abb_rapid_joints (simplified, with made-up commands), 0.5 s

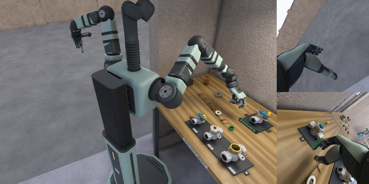R joints 127 -9 -17 94 24 -38 83, 501 -379 94, 0 -1 -100, -19 -98 1, 31, tips 12 18 104, 20 62 105, 5 62 105, -8 34 56. L joints 167 10 -115 111 -43 -23 -7, 74 630 318, 0 3 -100, -31 -95 -2, 81, tips 13 10 103, 18 -89 104, 3 -89 105, -11 -90 102. Torso joints 719. Base. Camera -453 -621 810, 52 62 -58, 73 -68 -7
T_ROB_R: MoveAbsJ [127.4,-9.2,-16.6,93.7,23.7,-37.9,82.7], v10, fine, tool0;
T_ROB_R: g_MoveTo 31.4;
T_ROB_R: Set_thumb [12.4,17.8,104.1];
T_ROB_R: Set_index [20.1,61.9,105.4];
T_ROB_R: Set_middle [5.3,61.7,105.1];
T_ROB_R: Set_ring [-8.4,33.7,55.7];
T_ROB_L: MoveAbsJ [167.2,10.2,-114.9,111.2,-42.6,-22.7,-7.2], v10, fine, tool0;
T_ROB_L: g_MoveTo 80.6;
T_ROB_L: Set_thumb [12.6,10.3,103.3];
T_ROB_L: Set_index [17.7,-89.0,104.3];
T_ROB_L: Set_middle [3.4,-89.5,105.3];
T_ROB_L: Set_ring [-10.6,-90.1,102.1];
Set_torso [718.9];
Set_base [0.0,0.0,0.0];

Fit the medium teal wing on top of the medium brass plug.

T_ROB_R: MoveAbsJ [128.1,-11.1,-19.5,99.5,11.3,-12.7,58.7], v100, fine, tool0;
T_ROB_R: g_MoveTo 32.4;
T_ROB_R: Set_thumb [12.4,17.0,104.2];
T_ROB_R: Set_index [20.3,62.4,105.6];
T_ROB_R: Set_middle [5.2,62.1,105.2];
T_ROB_R: Set_ring [-7.6,33.7,55.6];
T_ROB_L: MoveAbsJ [167.2,10.1,-114.9,111.2,-42.6,-22.7,-7.1], v10, fine, tool0;
